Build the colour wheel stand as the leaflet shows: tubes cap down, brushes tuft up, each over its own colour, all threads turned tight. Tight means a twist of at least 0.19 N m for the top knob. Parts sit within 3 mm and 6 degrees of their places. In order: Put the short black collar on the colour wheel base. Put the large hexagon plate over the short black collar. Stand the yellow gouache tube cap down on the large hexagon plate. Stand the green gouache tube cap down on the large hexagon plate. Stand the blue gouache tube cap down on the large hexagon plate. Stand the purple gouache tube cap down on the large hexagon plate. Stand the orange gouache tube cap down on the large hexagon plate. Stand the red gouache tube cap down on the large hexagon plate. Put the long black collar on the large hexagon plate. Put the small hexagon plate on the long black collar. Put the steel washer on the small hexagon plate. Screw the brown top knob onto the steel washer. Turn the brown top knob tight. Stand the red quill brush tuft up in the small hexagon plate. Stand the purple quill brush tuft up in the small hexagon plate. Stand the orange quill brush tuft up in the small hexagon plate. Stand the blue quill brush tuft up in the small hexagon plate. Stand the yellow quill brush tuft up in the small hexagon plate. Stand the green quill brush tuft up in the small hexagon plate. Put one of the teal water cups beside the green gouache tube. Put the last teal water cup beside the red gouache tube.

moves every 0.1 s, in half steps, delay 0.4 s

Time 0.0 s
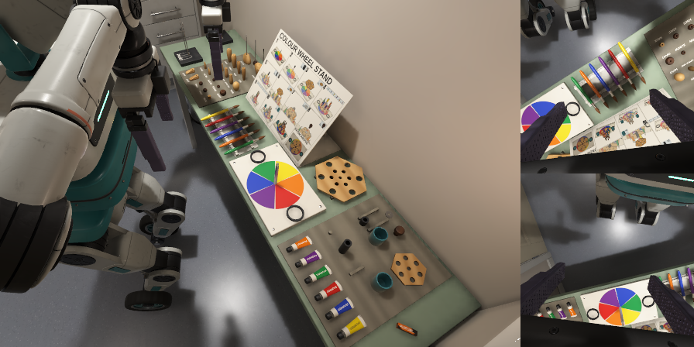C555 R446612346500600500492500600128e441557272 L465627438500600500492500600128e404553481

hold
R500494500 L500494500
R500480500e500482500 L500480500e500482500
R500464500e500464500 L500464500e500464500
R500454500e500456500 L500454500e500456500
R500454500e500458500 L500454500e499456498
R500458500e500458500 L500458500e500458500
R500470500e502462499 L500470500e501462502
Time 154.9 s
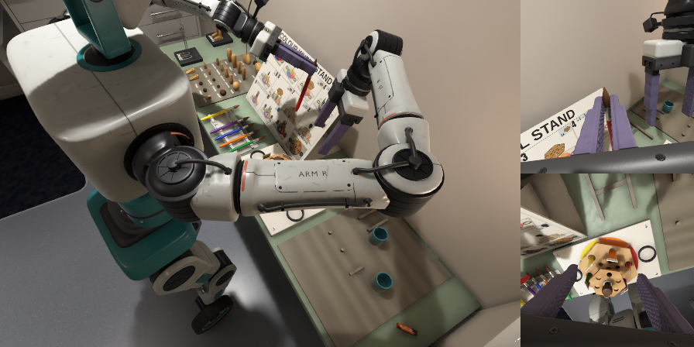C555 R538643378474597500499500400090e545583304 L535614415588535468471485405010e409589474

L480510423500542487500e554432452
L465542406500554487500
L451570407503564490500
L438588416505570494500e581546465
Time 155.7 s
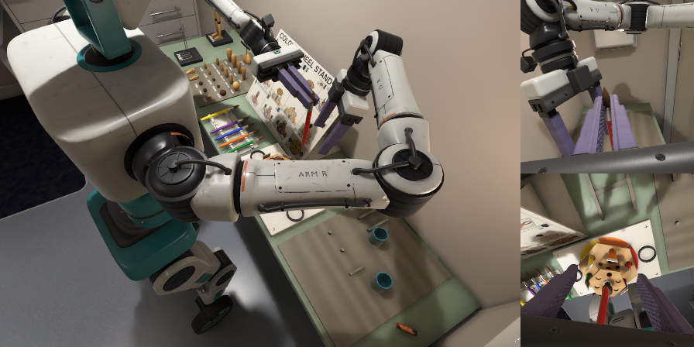C555 R538643378474597500499500400090e545583304 L526615376548516414413498451010e432563460

L489520496e508518497
L497506500e500504500
Le500500500
L500500500500500500500
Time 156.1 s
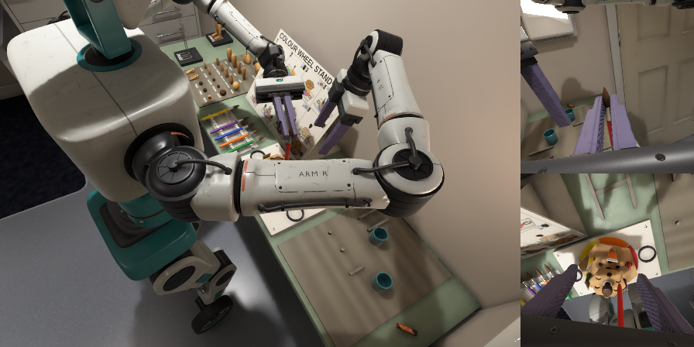C555 R538643378474597500499500400090e545583304 L516630368517520403402500483010e444577455

hold
L500502500
L501506502
L501512502
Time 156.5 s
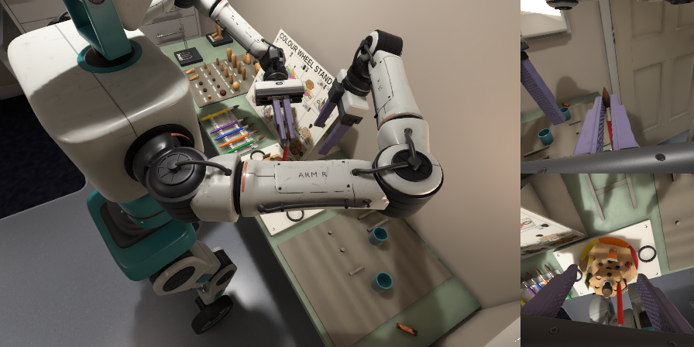C555 R538643378474597500499500400090e545583304 L514633367513521403401500486010e445580454

L500518500
L500522500501500502500
L500526500
L500532500
L500540500
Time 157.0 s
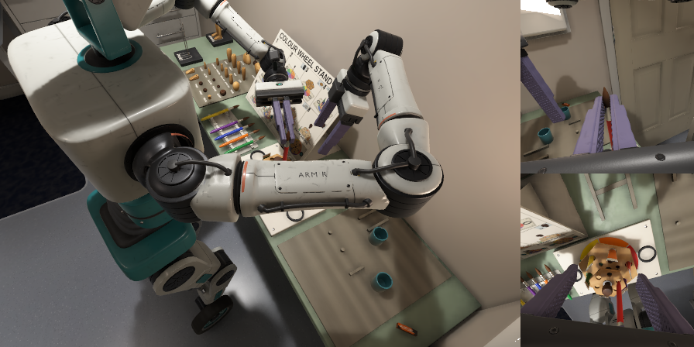C555 R538643378474597500499500400090e545583304 L514634367513521403401500486010e445581454

L500550500
Re501500502 L500560500e502554499
L501562502
L501558502
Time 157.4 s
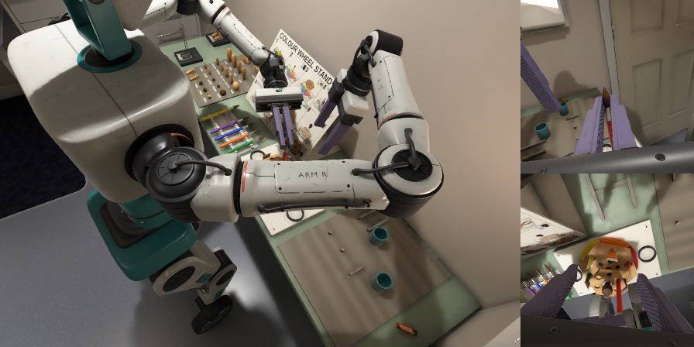C555 R538643378474597500499500400090e545583304 L514640367513521403401500487010e446585454

L500546500
L500528500
L500512500
L500504500
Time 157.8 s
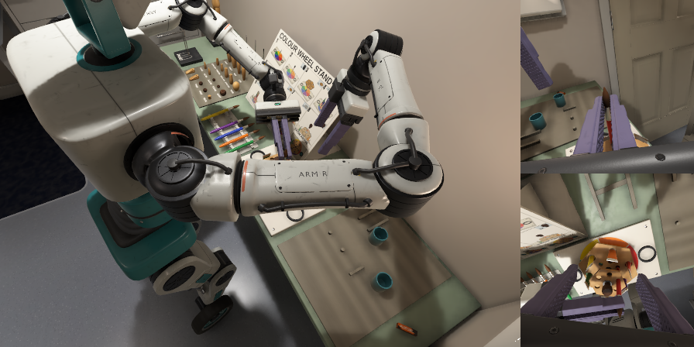C555 R538642378474597500499500400090e545583304 L514652368513521403401500487010e447596453

hold
hold
L500500500500500500510
hold
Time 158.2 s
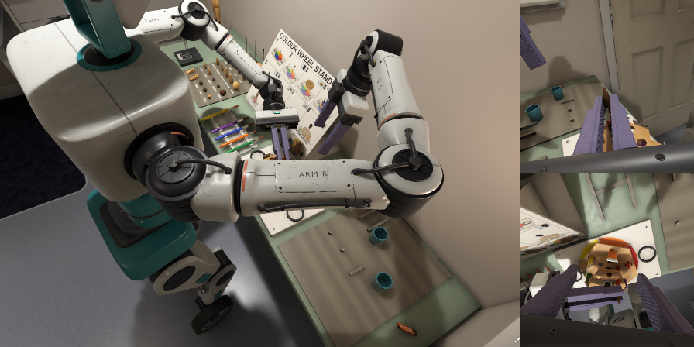C555 R538643378474597500499500400090e545583304 L514659368513521403401500487010e447601451

hold
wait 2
L498498507
L497496517
L495496534504500499500
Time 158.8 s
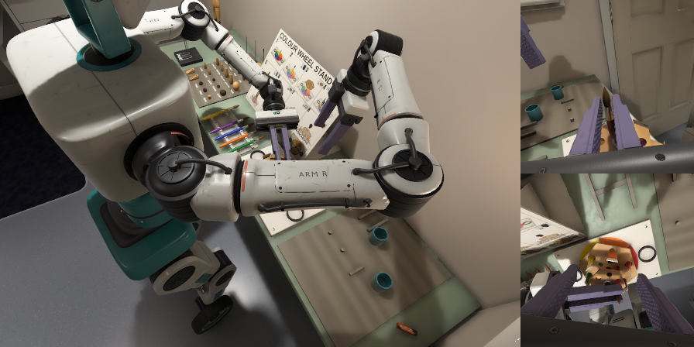C555 R538643378474597500499500400090e545583304 L514659368513521403401500486016e447601451

L491498552510500500510e478480524
L481508569525498504500e472458533
L473520582543496508500e464432539
L473532587561486515500e456406535
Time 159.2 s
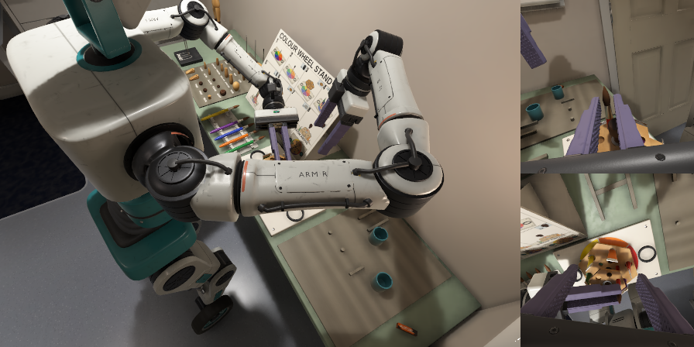C555 R538643378474597500499500400090e545583304 L514659369513521403401500486020e447601452

L471542591571474519500e458386521
L471542591571460525500e472380499
L474536586565446527500e497374465
L479528573552446526500e523378431
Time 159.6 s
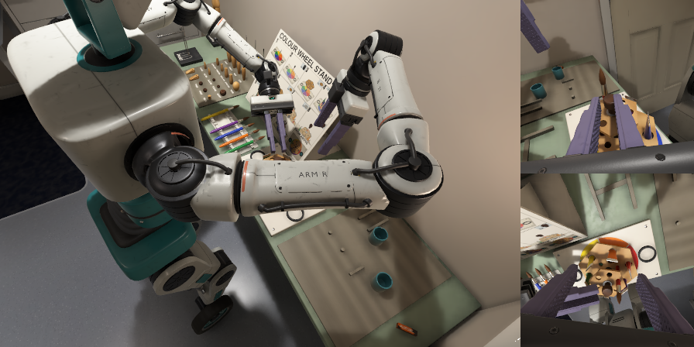C555 R538643378474596500499500400090e545583304 L510661384514540409401500484020e440591459

L481520559538454524500e535410422
L482520550531460525500e529448441
L480518550530458527500e527472455
L471520559532450536500e532486456
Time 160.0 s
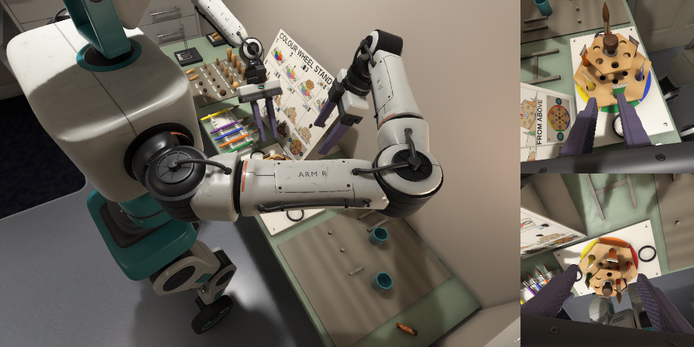C555 R538642378474596500499500400090e545583304 L504670403524581447411498455030e434566459

L466522565533440545500e537504460
L461524571528432549500e537526475
L459524573521426545500e529546499
L456524572511420534500e507554530
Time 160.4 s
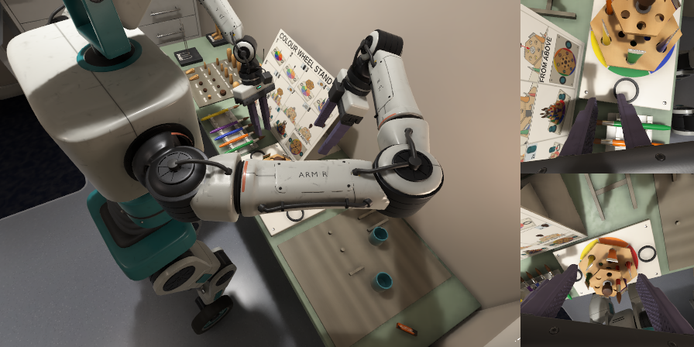C555 R538642378474597500499500400090e545583304 L500674415520596478431498428030e440552446

L458526571505416524500e483554555
L462526570501418512500e461554571
L469524563501426504500e445550573
L477518547501446502500e452540556
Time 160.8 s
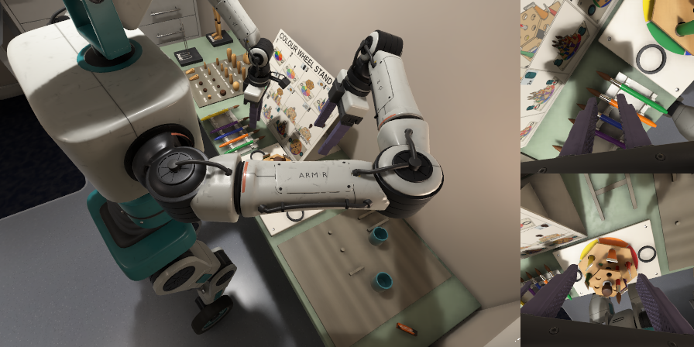C555 R538643378474597500499500400090e545583304 L491679431490600501475498403030e447557442

L487510530502466499500e466524535
L495504514502484499500e485514516
L498502504e495502504
hold
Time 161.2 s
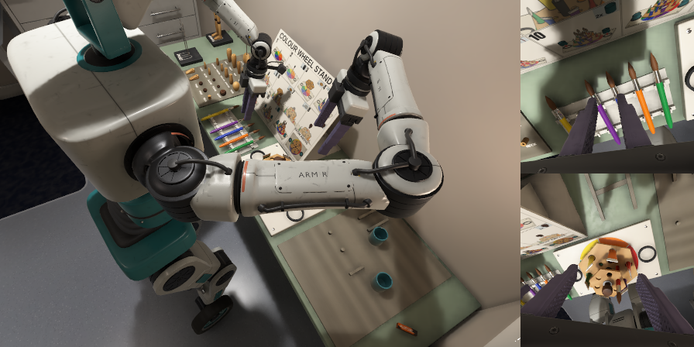C555 R538643378474597500499500400090e545583304 L483684446480598492536499407030e440569456

L500500500500500500500
L500502500
L500512500500498500500e498518507
L498526501e494532512
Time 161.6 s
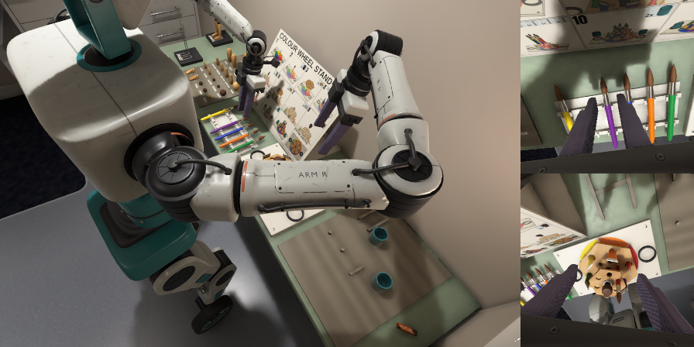C555 R538643378474597500499500400090e545583304 L481686450482598490550500413030e435573461

L496540505500496500500e492542513
L498546504e497546510
L498536501e496538508
L500520500502500499470e496524505
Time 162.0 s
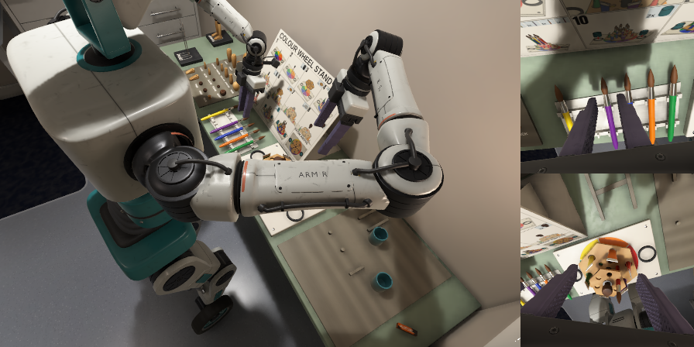C555 R538643378474597500499500400090e545583304 L481687450482598489551500414030e435574461

hold
hold
hold
hold
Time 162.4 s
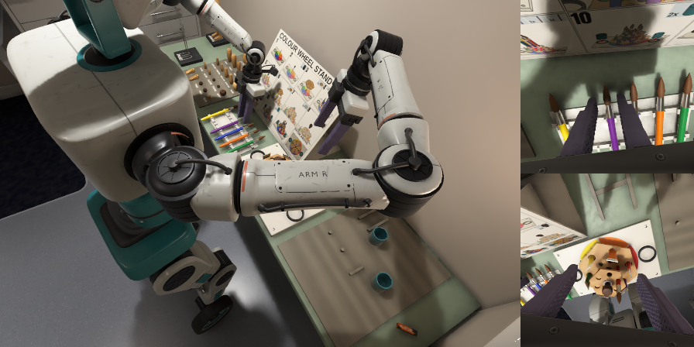C555 R538642378474597500499500400090e545583304 L481695450482598489552500415030e434583464

hold
hold
L500492500
L500478497e486494508
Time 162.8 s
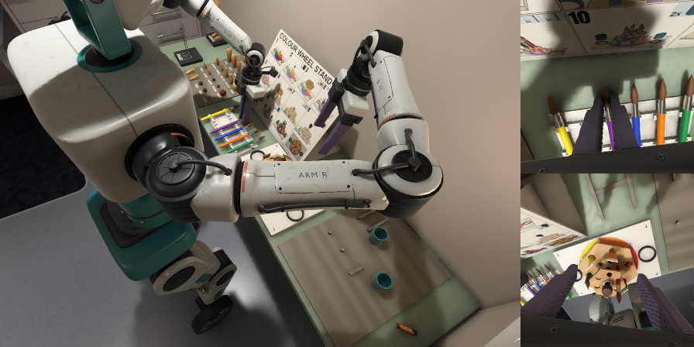C555 R538643378474597500499500400090e545583304 L481696450482598490552500415011e434584464

L501462492498506501500e481498511
L504448485498516501500e484496509
L509436466500536500500e499480498
L517428445500554500500e520464483
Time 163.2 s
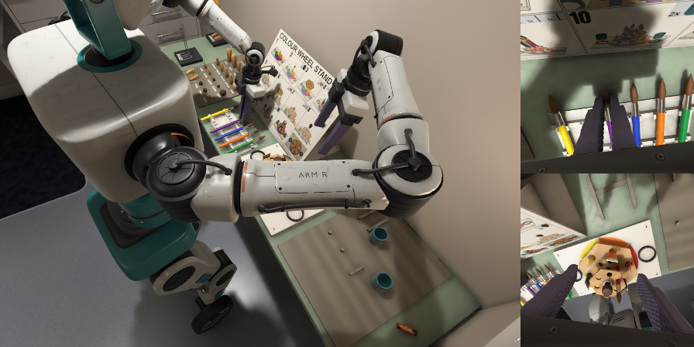C555 R538643378474597500499500400090e545583304 L481695450483598490552500415010e433584464

L525426429500570497500e534458472
L528428420500580493500e532454469
L531432417497580482500
L534436418490576470500
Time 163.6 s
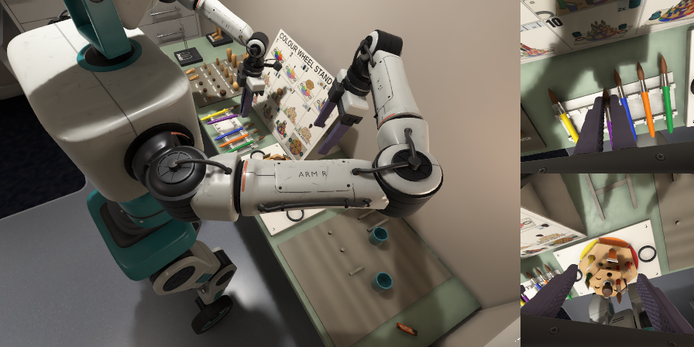C555 R538643378474597500499500400090e545583304 L482682445481598493534500406010e430581465

L535440419482572459500
L535442419473568453500
L535440417464564452500
L533440413457564455500
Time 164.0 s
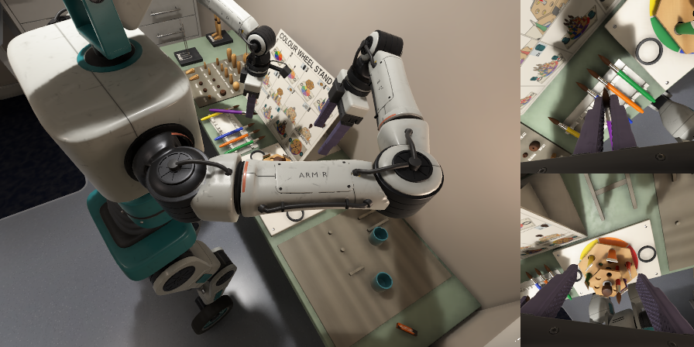C555 R538643378474596500499500400090e545583304 L489667427490600502475499403010e436571460

L527438413451566461500
L525434412448564466500
L523430411441558471500
L521428407435552476500
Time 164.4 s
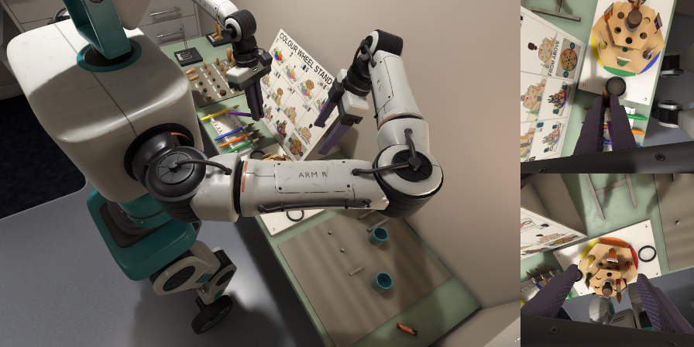C555 R538643378474596500499500400090e545583304 L497653409521595478430499429010e425570466

L520434406430540480500
L522448409431526484500
L521474425440512490500
L517498443452502493500
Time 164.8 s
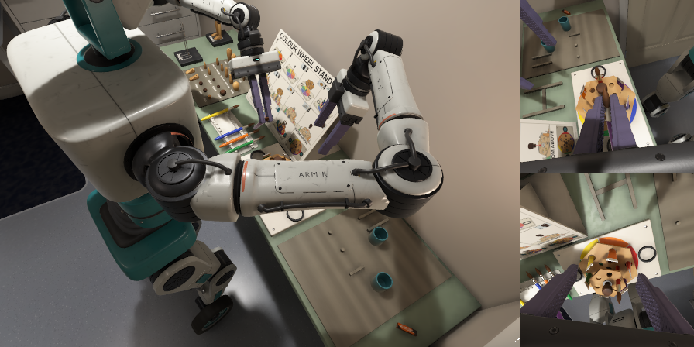C555 R538643378474597500499500400090e545583304 L502638389521571433405499470010e421587471

L511516464470498497500
L504522482484500499500e501534484
L502514493
L502506499
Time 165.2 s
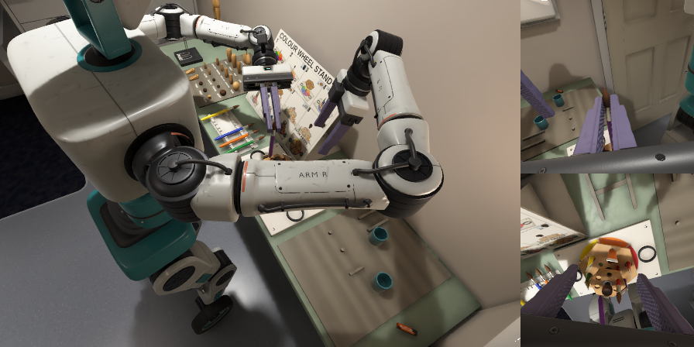C555 R538643378474597500499500400090e545583304 L506629371512531406401500487010e428610464

hold
hold
L498502501
L500508503
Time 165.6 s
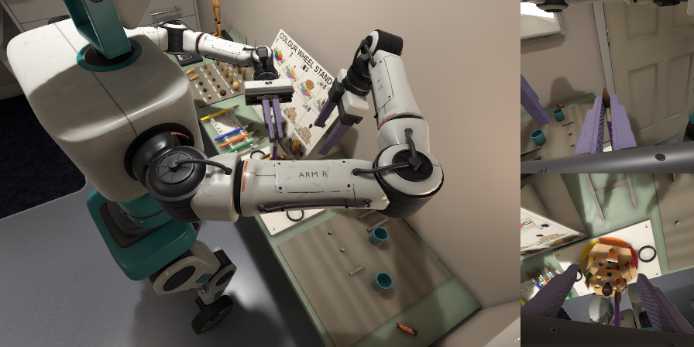C555 R538643378474597500499500400090e545583304 L507633367513520403401500487010e428619461

L500514503497500500500
L498520501
L500522500
L500526500
L500534500
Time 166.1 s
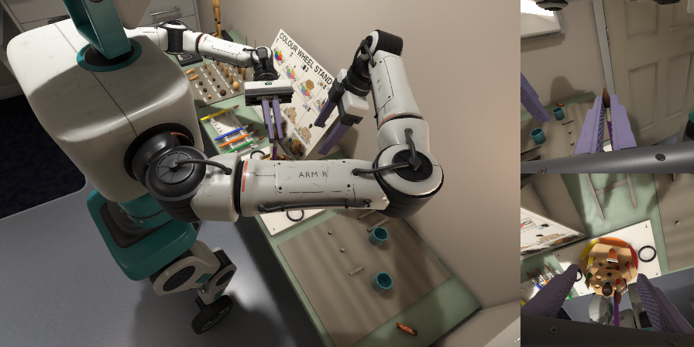C555 R538643378474597500499500400090e545583304 L507634368513521403401500487010e428619461

L500544500
L500554500
L500562500
L500562500
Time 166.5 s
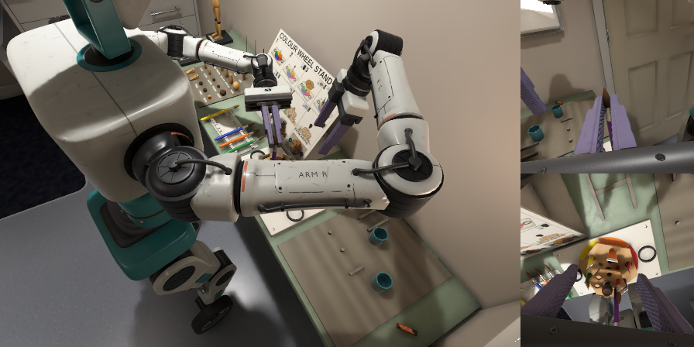C555 R538643378474597500499500400090e545583304 L507638368513519403401500487010e428622459

L500556500
L500540500
L500524500
hold
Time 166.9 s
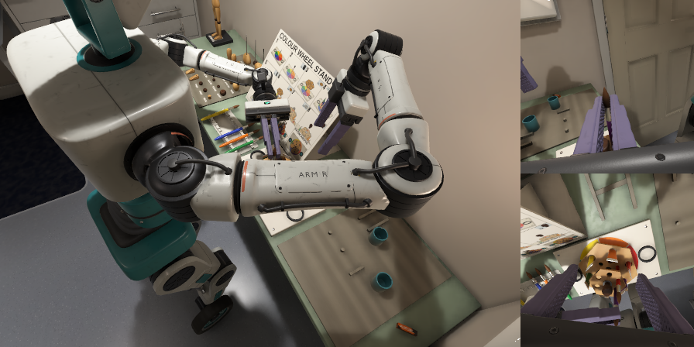C555 R538643378474597500499500400090e545583304 L507652368513519403401500487010e427628456

hold
hold
L501500502500500500510
hold
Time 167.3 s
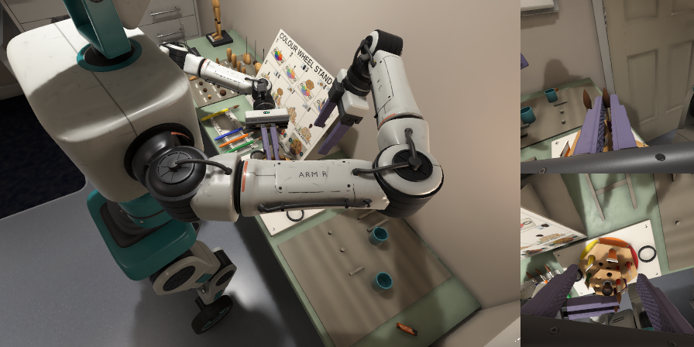C555 R538643378474597500499500400090e545583304 L507659368513519403401500487010e427632453

hold
hold
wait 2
L498500504
L498498514
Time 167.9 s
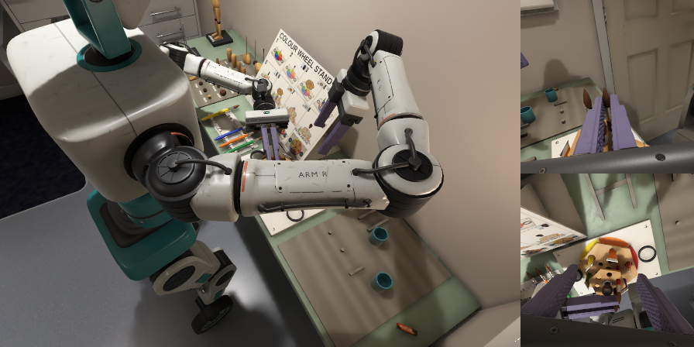C555 R538643378474597500499500400090e545583304 L507659368513519403401500487018e427632453

L497496530503500500500
L494496546508500501500
L490506560522498503500
L487520567542496506500e484430549
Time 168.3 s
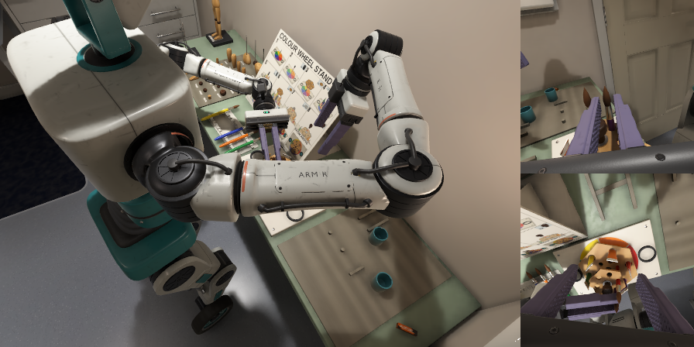C555 R538643378474597500499500400090e545583304 L507659369513519403401500487020e427632453

L488530571558488512510
L490540574569476519500
L492542570568462522500
L494534562559454523500
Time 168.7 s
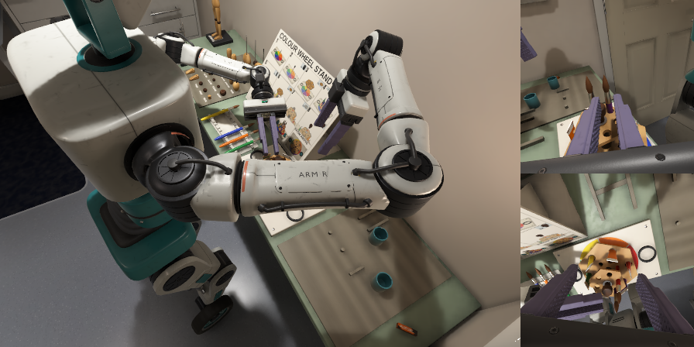C555 R538643378474597500499500400090e545583304 L505660380514532406401500486020e424627458

L493528558552448526500
L490528557548442532500
L487526557547438537500
L484526559543436545500
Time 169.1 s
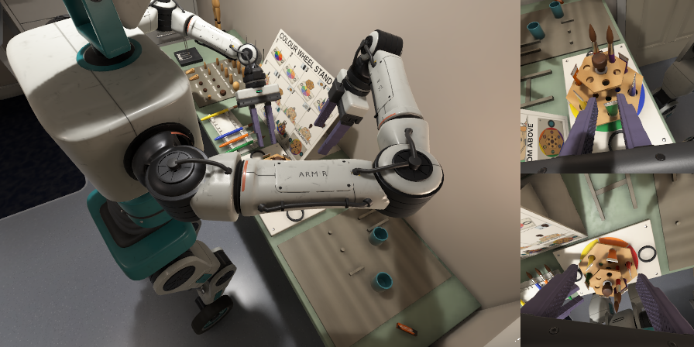C555 R538643378474596500499500400090e545583304 L503668395523574437407498464030e421605469

L481526561538432549500
L476524558530428550500
L473522555523424548500
L475524553513418538500
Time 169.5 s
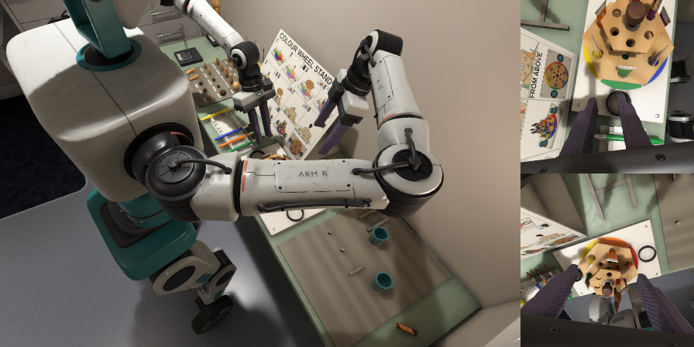C555 R538643378474597500499500400090e545583304 L500674408520596479432498427030e430584466

L479526553505414524500e508520497
L482526550500418513500e486516515
L488522544499426506500
L492518533501444502500
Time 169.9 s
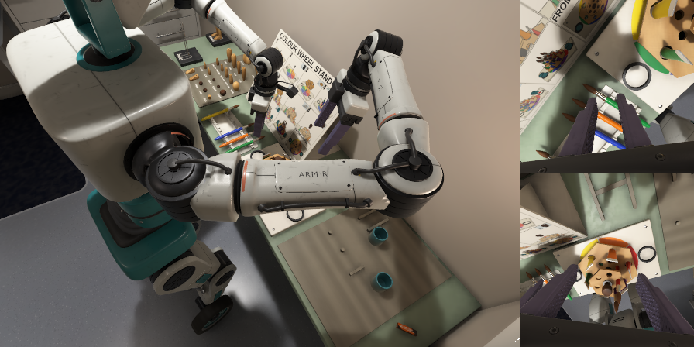C555 R538643378474597500499500400090e545583304 L496679419491600501475498403030e444581455

L497512522502462499500
L498506511502480499500
hold
hold
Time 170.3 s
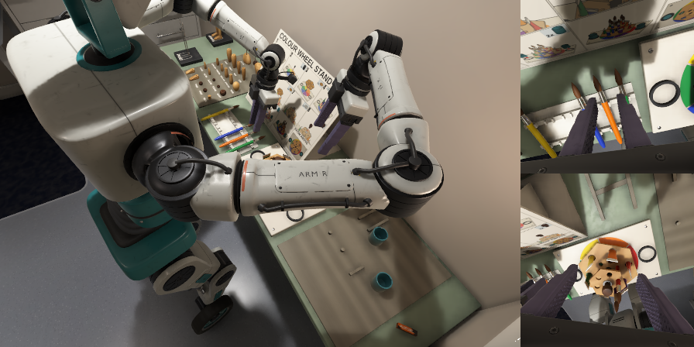C555 R538643378474597500499500400090e545583304 L492685431480598491541500409030e442585458

hold
L500512500
L498526501500502500500
L498540501
L500546500
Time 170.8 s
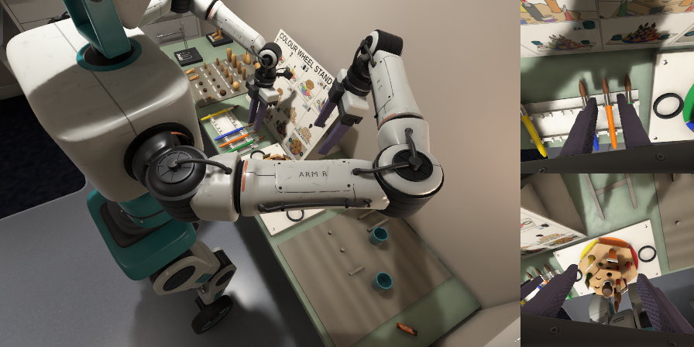C555 R538643378474597500499500400090e545583304 L492686433482598489553500415030e440585460

L500536500
L500520500499500498470
L500508500
hold
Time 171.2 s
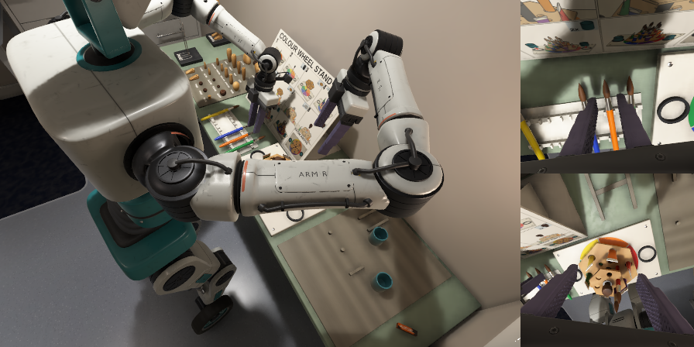C555 R538643378474597500499500400090e545583304 L491691433482598490552501415030e440589459

hold
hold
hold
L500498500
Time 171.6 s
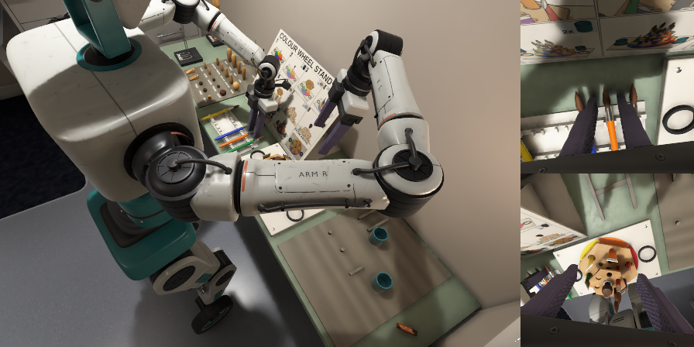C555 R538643378474597500499500400090e545583304 L491696433482598489552500415027e441592459

L500490500
L500478500500502500500
L502462493500508500500
L506446485500518500500
L513434470501538502500
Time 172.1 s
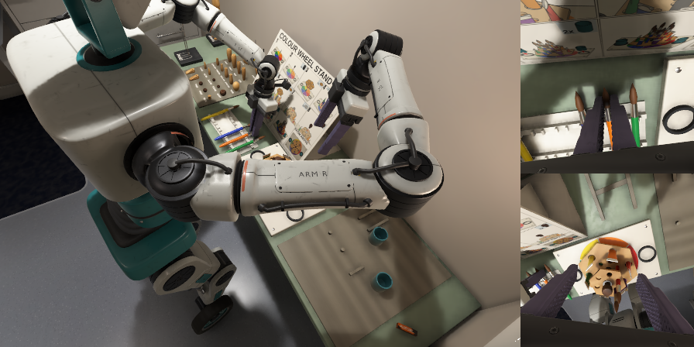C555 R538643378474597500499500400090e545583304 L491696433482598489552500415010e441592459

L519430459500556500500
L527430445501572494500
L532430439499580486500
L535436437494578472500
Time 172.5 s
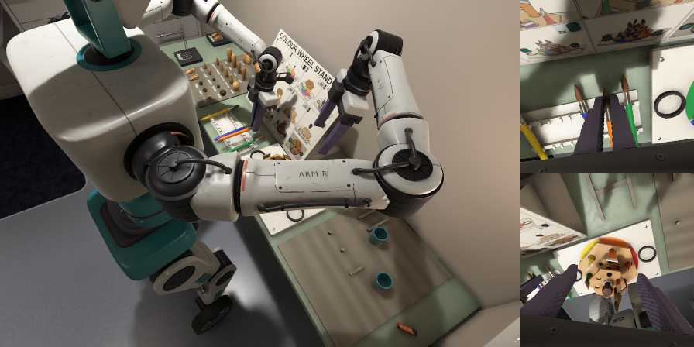C555 R538643378474597500499500400090e545583304 L492686431482598491543500410010e441587459

L539440439487574460500e472458516
L539444439479568448500e449474538
L537444435470564445500e432506556
L534442432461564447500
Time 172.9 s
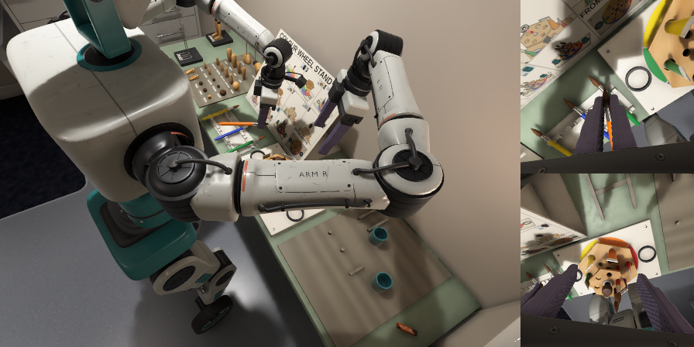C555 R538643378474596500499500400090e545583304 L498673420485599500496500400010e446579453

L533440431454564452500
L529438429448560456500
L525434427441556461500
L527430425434548464500
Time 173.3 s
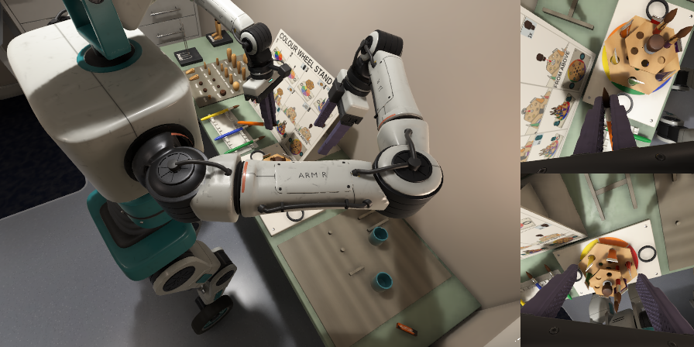C555 R538643378474596500499500400090e545583304 L507658404522596481439498421010e436574460

L527430425431536467500
L526442434434520472500
R500500500 L521460447443508480500
L514482465460502487500
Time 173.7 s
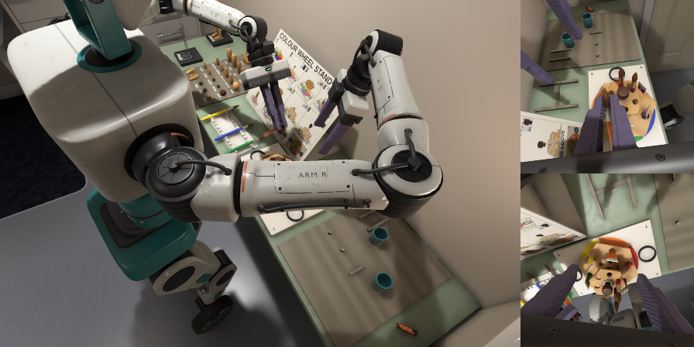C555 R538642378474597500499500400090e545583304 L513643388531569434410498456010e426591468

L509498481478500494500
hold
L502504499497500500500
L500502500
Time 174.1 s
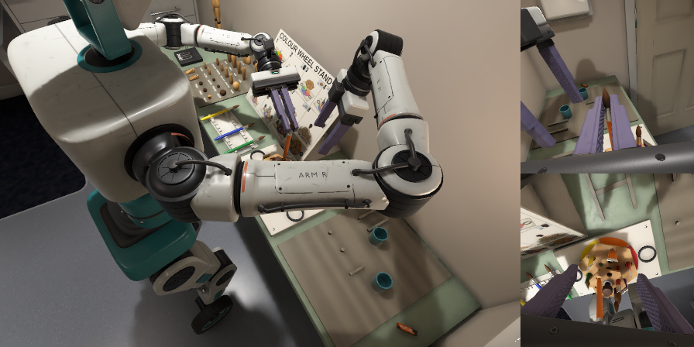C555 R538643378474597500499500400090e545583304 L518632376529527408405500470010e427616463

hold
hold
hold
L500504500
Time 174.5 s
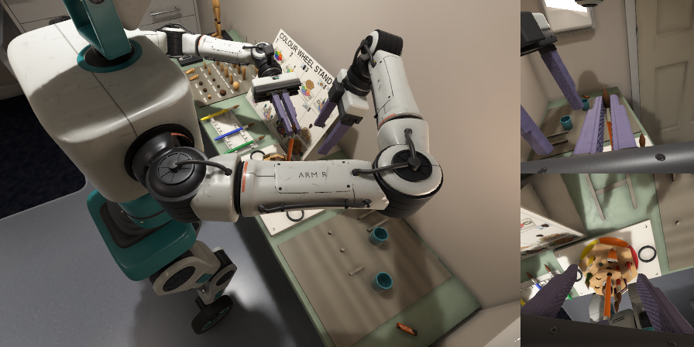C555 R538643378474597500499500400090e545583304 L519633374530521407405500470010e427622460

L500508500
L499514498498500501500
L499520498
L500524500
L500526500
